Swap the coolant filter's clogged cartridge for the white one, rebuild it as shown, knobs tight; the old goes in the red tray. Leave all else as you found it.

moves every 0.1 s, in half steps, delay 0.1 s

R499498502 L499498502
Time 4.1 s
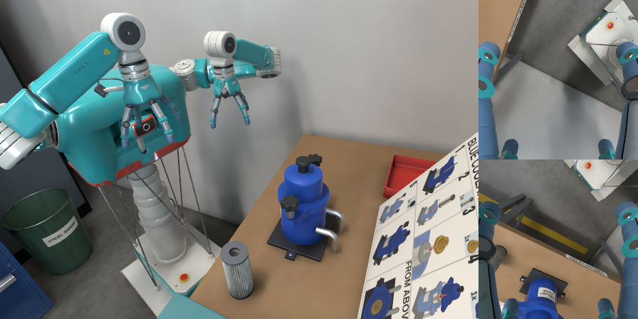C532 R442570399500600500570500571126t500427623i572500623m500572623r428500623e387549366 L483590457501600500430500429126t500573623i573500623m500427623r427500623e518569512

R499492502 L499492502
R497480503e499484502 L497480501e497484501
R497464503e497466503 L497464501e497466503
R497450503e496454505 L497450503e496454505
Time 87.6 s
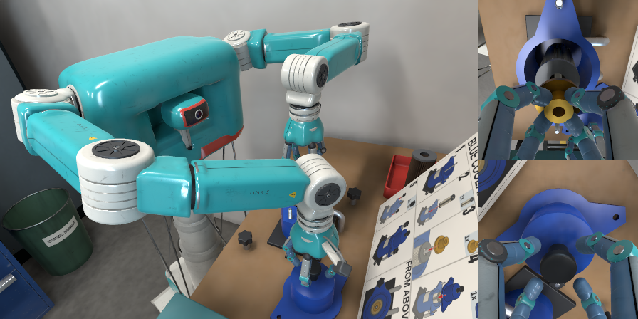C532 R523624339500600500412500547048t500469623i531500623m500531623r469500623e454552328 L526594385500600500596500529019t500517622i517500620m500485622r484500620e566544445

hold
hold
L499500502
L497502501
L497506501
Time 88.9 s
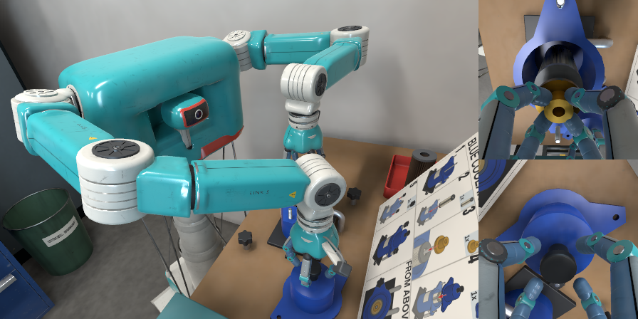C532 R523624339500600500412500547048t500469623i531500623m500531623r469500623e454552328 L526599385500600500596500529019t500517622i517500620m500485622r484500620e566547445

L497508501
L497506501
L499506502
L499506502
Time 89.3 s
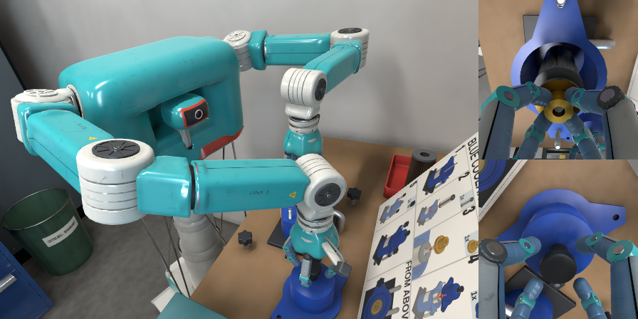C532 R523624339500600500412500547048t500469623i531500623m500531623r469500623e454552328 L526601385500600500596500529019t500517622i517500620m500485622r484500620e566548445

L497506501
L497506501
L499506502
L500508500
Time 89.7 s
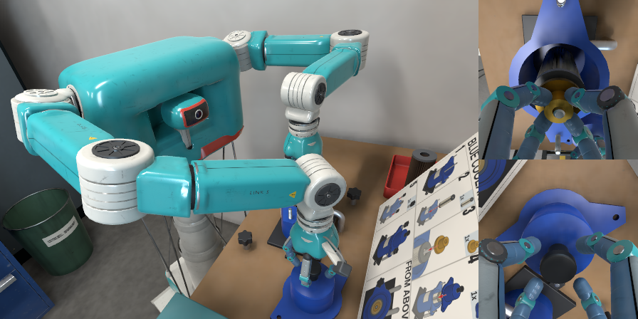C532 R523624339500600500412500547048t500469623i531500623m500531623r469500623e454552328 L526603385500600500596500529019t500517622i517500620m500485622r484500620e566550445

L498506499
L497502501
hold
Lm499529480
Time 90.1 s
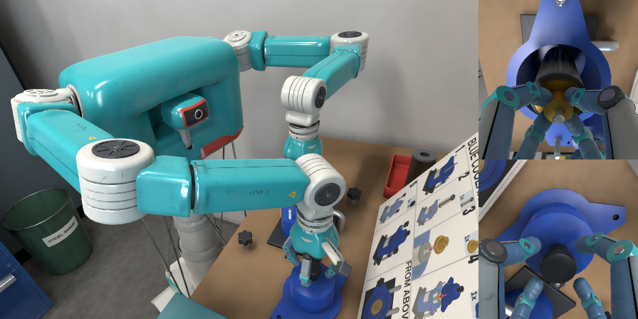C532 R523624339500600500412500547048t500469623i531500623m500531623r469500623e454552328 L526604385500600500596500529019t500517622i517500620m500485622r484500620e566550445

hold
L499496502
hold
hold
hold
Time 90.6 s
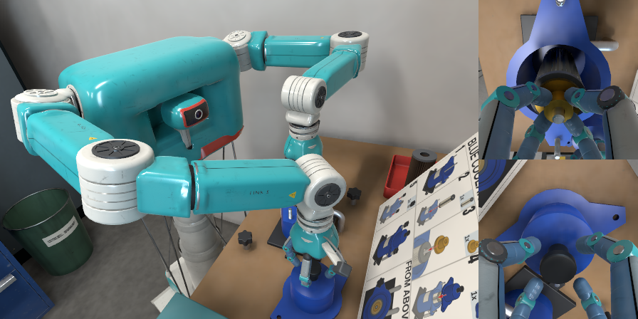C532 R523624339500600500412500547048t500469623i531500623m500531623r469500623e454552328 L526604385500600500596500529019t500517622i517500620m500485622r484500620e566550445

Rt500503500i497500500m500498500r503500500 L497498501t500481488i480500488m499526483r520500488
Rt500511500i489500500m500489500r511500500 Lt500492496i491500496m500512494r509500496
Rt500512500i487500500m500488500r513500500 L499500502t500501500i501500500m500499500r499500500
Rt500507499i493500499m500493499r507500499 L499500502t500502500i502500500m500498500r498500500
Rt500508496i488500495m500489495r512500495 Lt500503500i503500500m500497500r497500500
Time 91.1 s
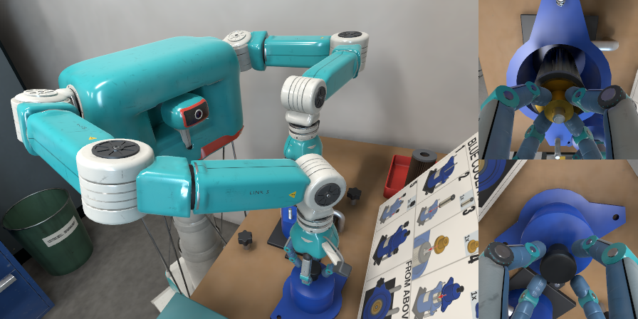C532 R523624339500600500412500547031t500478624i523500624m500522623r478500624e454552328 L526604385500600500596500529022t500519622i518500620m500483622r482500620e566550445

Rt500516491i477500487m500479488r522500487 Lt500503500i503500500m500497500r497500500
Rt500524486i467500478m500469480r532500479 Lt500512501i512500502m500485501r488500502
Rt500521488i470500481m500472483r529500482 Lt500515501m500482501
Rt500515492i478500488m500480490r521500489 Lt500516501i509500502m500481500r490500502
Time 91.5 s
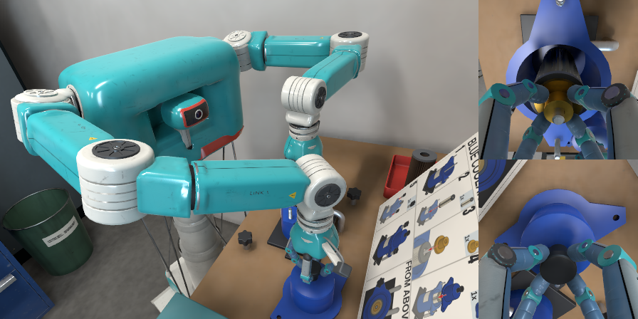C532 R523624339500600500412500547027t500480622i520500622m500520621r480500622e454552328 L526604385500600500596500529035t500525622i525500621m500477622r476500621e566550445

Lt500506500i505500501m500488500
Lt500499500m500498500r497500501
Li502500501m500503501r498500501
L497494501
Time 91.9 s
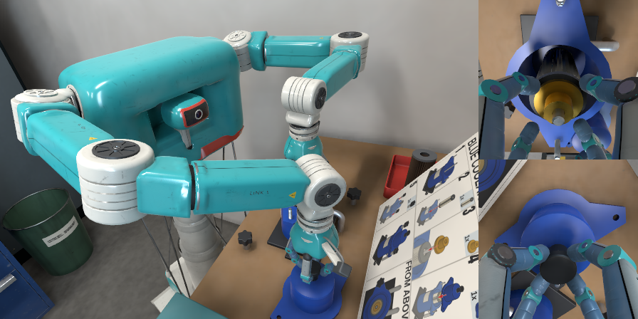C532 R523624339500600500412500547027t500480622i520500622m500520622r480500622e454552328 L526605385500600500596500529056t500534623i532500623m500464623r468500623e566550445

L497482501
L499464502
R499482502 L503444503
R499464502 L508432506
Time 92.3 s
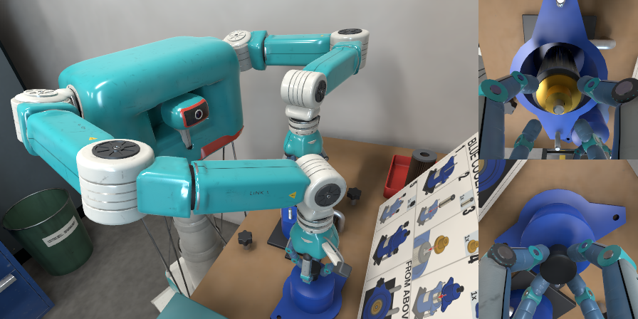C532 R522624339499600500412499547027t500480622i520500622m500520622r480500622e454552328 L526598385500600500596500529053t500533623i533500623m500467623r468500623e566547446

R500440500t500518490i475499485m500477487r524499486 L534448521
R497422501t500520489i472499483m500474485r527499484 L568478540
R499404502t500522487i469499480m500471482r530499481 L591508552
R498392504r530499481e494440499 L594524556
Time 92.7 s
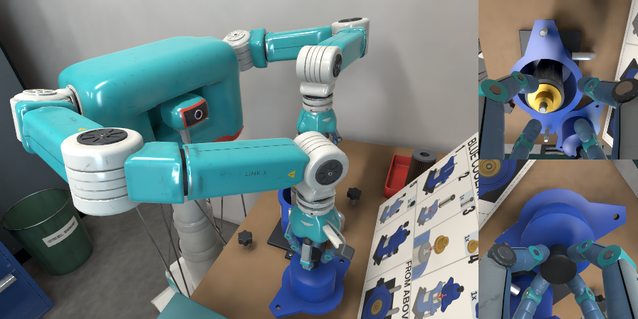C532 R523609339500600500412500547027t500480622i520500622m500520622r480500622e452544326 L539593392500600500596501529053t500533623i533500623m500467623r468500623e571544457

R498386506500498500500i470499480m500472482r530499481e497440503 L592534555
R499384513500492500500i470499480r529499481e496440509 L588540553501500498500
R501392533500484500500e505446518 L580554547
R503410558500476500500e513458525 L567570542
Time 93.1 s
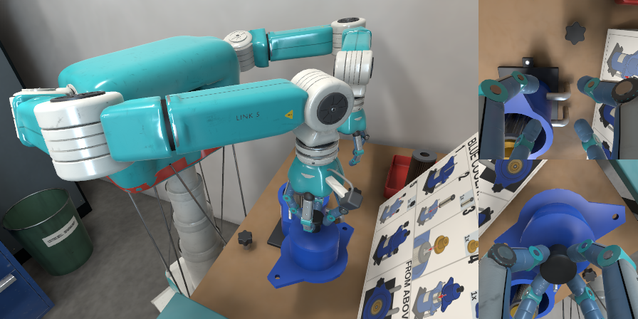C532 R523586342500600500409500542026t500480622i520500622m500520622r480500622e452532328 L558603403500600500596500529053t500533623i533500623m500467623r468500623e574548473

R508426584500472500500e519458537 L550570530
R506442598500472500500 L530572522
R505450605500470500500 L518564514
R507452605500470500500 L508554508
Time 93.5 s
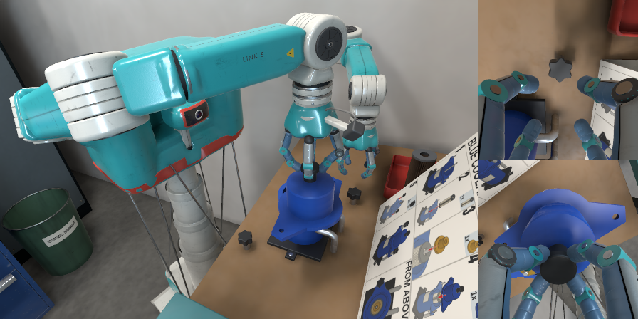C532 R525573361500600500402500522026t500480622i520500622m500520622r480500622e457524337 L566618407500600500596500529053t500533623i533500623m500467623r468500623e574554479

R509460602500472500500 L503540503
R508470599500474500500 L501530503
R504502578500478500500e522498540 L499516502
R501536553502482501500e515516520
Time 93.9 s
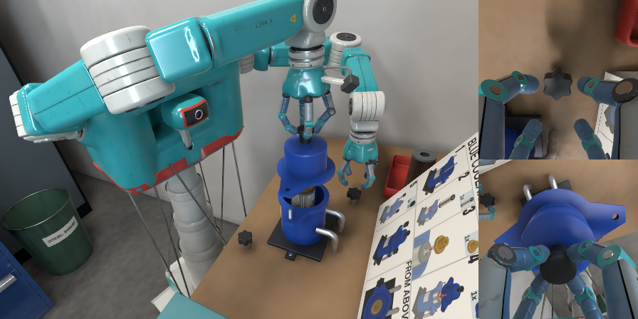C532 R527569381500600499400500502026t500480622i520500622m500520622r480500622e463522348 L567625408500600500596500529053t500533623i533500623m500467623r468500623e573558478

R500552526502488501500e511526505
R501550509e506528496
R499540502e503524493
R497528501e501514494
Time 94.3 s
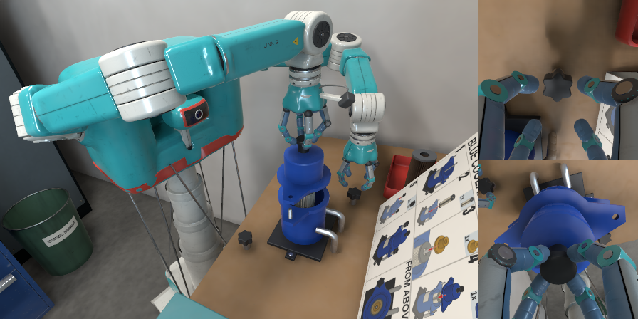C532 R527580384499600500400499497026t500480622i520500622m500520622r480500622e465527348 L567625407500600500596500529053t500533623i533500623m500467623r468500623e573558478

R497514501t500521488i470499480r529499481
Ri470499480r529499481
Ri470499480r529499481
Ri470499480r529499481
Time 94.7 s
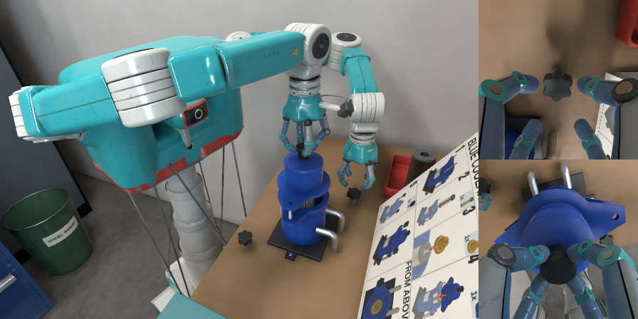C532 R527582384499600500400499497027t500480622i520500622m500520622r480500622e465528348 L567625407500600500596500529053t500533623i533500623m500467623r468500623e573558478

Ri470499480r529499481
R497496501i470499480r529499481
R497500501498502499500i470499480r529499481
R498502499i470499480r529499481
R497504501i470499480r529498481
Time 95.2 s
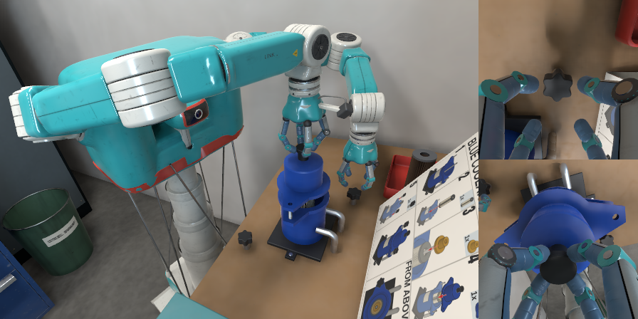C532 R527583384500600500400500498027t500480622i520500622m500520622r480500622e465529347 L567625407500600500596500529053t500533623i533500623m500467623r468500623e573558478

R497506501i470498480r529498481
R497506501i470498480r529498481
R499504502i470498480r529498481
R497506501i470498480r529498481
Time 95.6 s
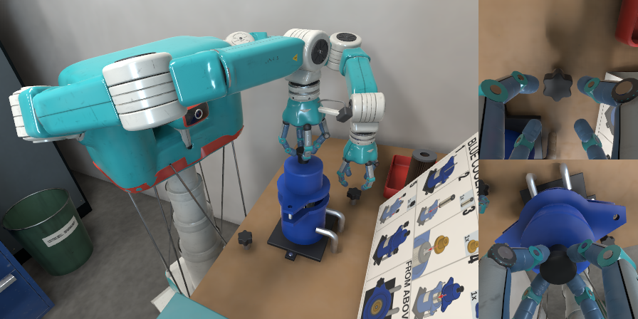C532 R527585384500600500400500498027t500480622i520500622m500520621r480500622e465530347 L567625407500600500596500529053t500533623i533500623m500467623r468500623e573558478

R498508499i470498481r530498481
R498506499i470498480r529498481
R499504502i470498480r529498481
R497504503i470498480r529498481
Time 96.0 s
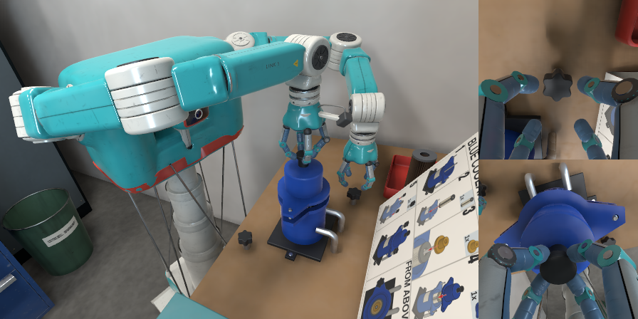C532 R527588384500600500400500498026t500480622i520500622m500520621r480500622e465531347 L567625407500600500596500529053t500533623i533500623m500467623r468500623e573558478

R497504501i470498480r529498481
R499504502i470498480r529498481
R499506502i470498480r529498481
R497506501i470498480r529498481
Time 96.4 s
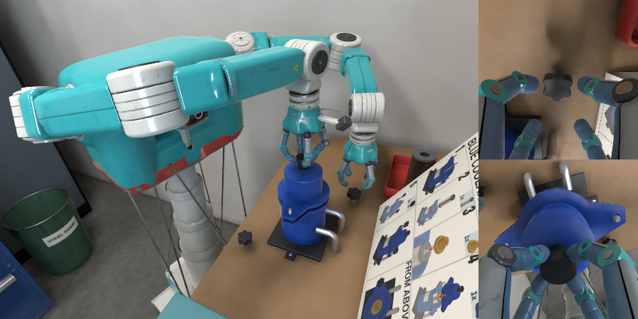C532 R527590384500600500400500498026t500480622i520500622m500520621r480500622e465532347 L567625407500600500596500529053t500533623i533500623m500467623r468500623e573558478

R497504501i470498480r529498481
R499504502i470498480r529498481
Ri470498480r529498481
Ri470498480r529498481
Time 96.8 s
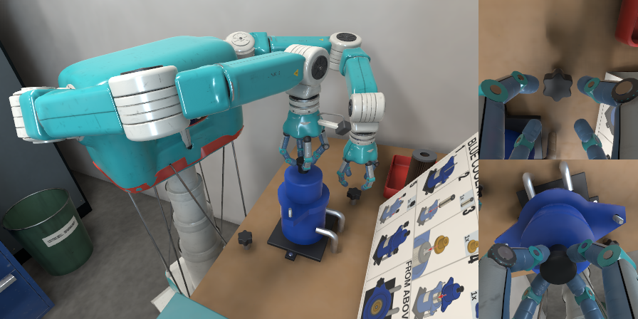C532 R527592384500600500400500498027t500480622i520500622m500520621r480500622e466533347 L567625407500600500596500529053t500533623i533500623m500467623r468500623e573558478

Ri470498480r529498481
Ri470498480r529498481
R497500501t500519490i473498484m500476486r526498485
Rt500508497i488499495m500489496r512499495
R497498501t500499500i501500500m500501500r499500500
Rt500498500i502500500m500502500r498500500
Rt500497500i502500500m500503500r497500500
Rt500497500i503500500m500503500r497500500
Rt500491500i510500500m500509500r490500500
Rm500509501
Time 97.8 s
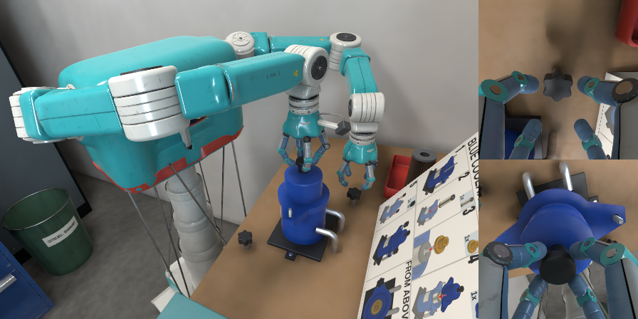C532 R527592384500600500400500498037t500474623i525500623m500525622r475500622e465534346 L567625407500600500596500529053t500533623i533500623m500467623r468500623e573558478

Rr493500501
Rm500504501
Rt500499501i501500501
Rr499500500
R499494502m500501500
R499482502
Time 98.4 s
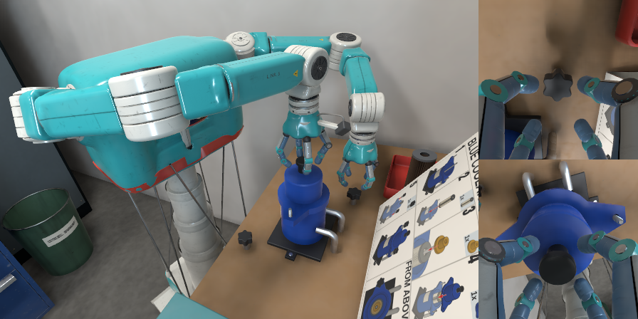C532 R527592384500600500400500498051t500468623i533500623m500532623r468500623e465533347 L567625407500600500596500529053t500533623i533500623m500467623r468500623e573558478

R497466501
R486454498501504498500
R468450493500506500500e476468475
R441476486500508500500e467474455
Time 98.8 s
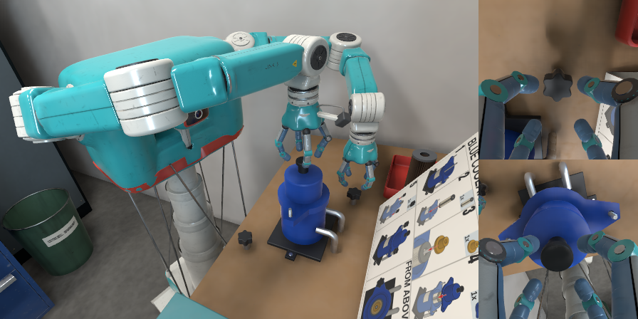C532 R525585384500600500400500500052t500468623i532500623m500532623r467500623e463529344 L567625407500600500596500529053t500533623i533500623m500467623r468500623e573558478

R417512482500512500500e452488434
R404538476500512500500
R402548475500512500500
R409560478501512503500
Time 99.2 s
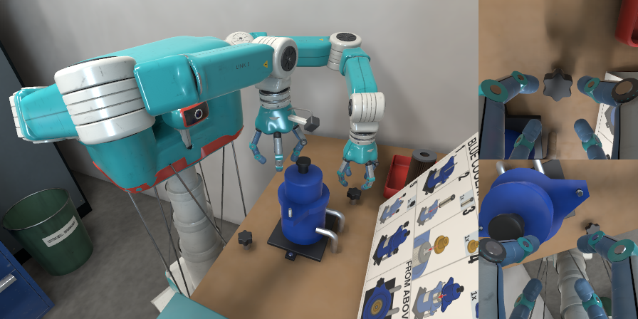C532 R507588379501600500400501507052t500468623i532500623m500533623r467500623e452528330 L567625407500600500596500529053t500533623i533500623m500467623r468500623e573558478

R421572481501512503500
R438584487500510500500
R455588489500510500500e483540478
R470584494499510502500
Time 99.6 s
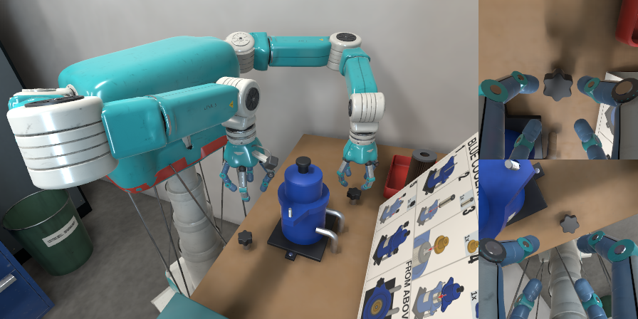C532 R492605376500600500401500516052t500468623i532500623m500533623r467500623e446537322 L567625407500600500596500529053t500533623i533500623m500467623r468500623e573558478

R482576497499510502500
R489566500500508500500
R492556499500506500500
R496542500500504500500
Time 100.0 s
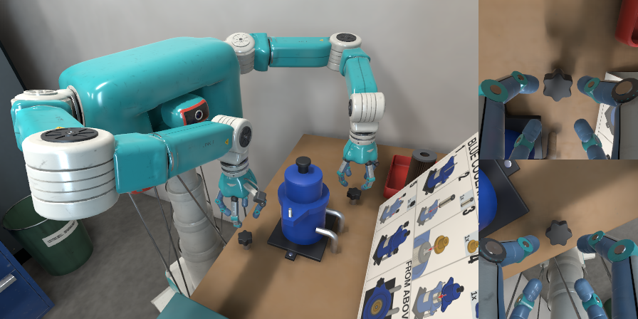C532 R488621375500600500403500522052t500468623i532500623m500533623r467500623e446546321 L567625407500600500596500529053t500533623i533500623m500467623r468500623e573558478

R497528501
R497516501
hold
hold
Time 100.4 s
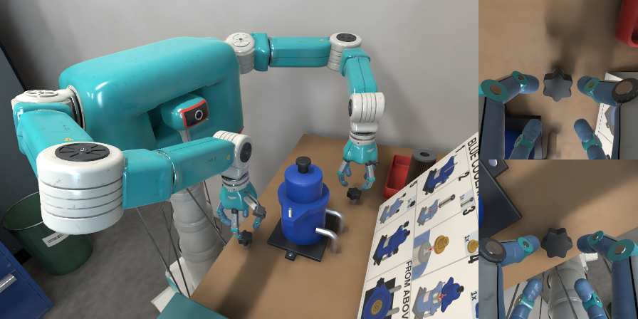C532 R488627375499600500403499524052t500468623i532500623m500533623r467500623e447549321 L567625407500600500596500529053t500533623i533500623m500467623r468500623e573558478

hold
R502514501 L496514500
R504530502 L496532500
R501540503500502500500 L498542499
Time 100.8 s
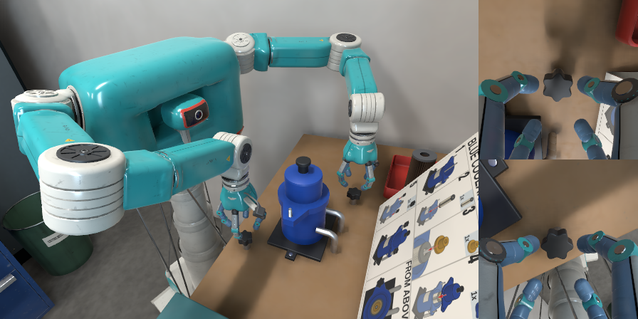C532 R488630375500600500403500524052t500468623i532500623m500533623r467500623e447551322 L567628407500600500596500529053t500533623i533500623m500467623r468500623e573560478

R501538503 L498538499
R499530502 L497530501
R497520501 L498520504
R497510501 L499510502
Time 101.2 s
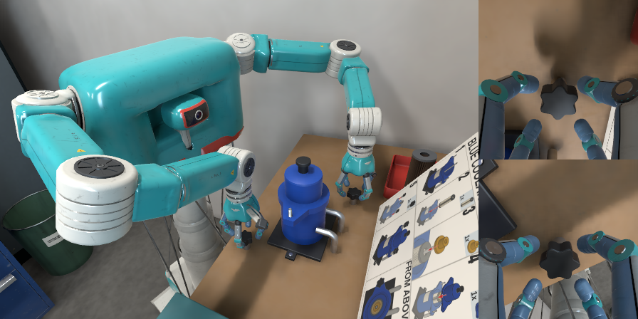C532 R488637375500600500403500524052t500468623i532500623m500533623r467500623e448556322 L567636407500600500596500529053t500533623i533500623m500467623r468500623e573564477

hold
hold
L497496501
Rt500505500i495500500m500496500r504500500 Lt500496500i496500500m500505500r504500500
Rt500513500i487500500m500488500r512500500 Lt500489500i488500500m500513500r512500500
